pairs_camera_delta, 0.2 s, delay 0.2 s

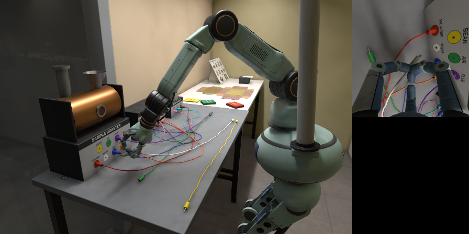R -184 150 931, -48 80 35, -33 -54 78, 1, tips 0 -8 132, 6 4 130, -7 7 133. Base. Camera 534, -1 -94 -34

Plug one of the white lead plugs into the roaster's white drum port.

position x=-48 y=+25 z=+26 rotation rx=+2.0 ry=+13.1 rz=+10.4 grip=-1 thumb thumb_x=+0 thumb_y=+7 thumb_z=-4 index index_x=-4 index_y=-3 index_z=-3 middle middle_x=+9 middle_y=-7 middle_z=-7
